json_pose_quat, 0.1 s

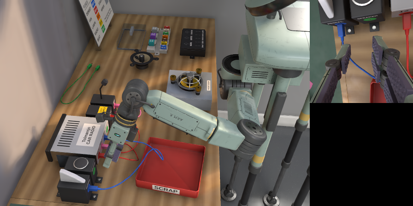R 640 413 124, 33 25 -91, -10 -95 -30, 32. Base. Camera 418 1075 960, 9 -74 -66, -99 -12 0
{"arm": {"position": [0.640, 0.413, 0.124], "rotation": [0.142, -0.974, 0.073, -0.158], "gripper": 0.032}, "base": [0.000, 0.000, 0.000]}

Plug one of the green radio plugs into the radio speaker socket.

{"arm": {"position": [0.631, 0.351, 0.127], "rotation": [0.177, -0.961, 0.135, -0.166]}}
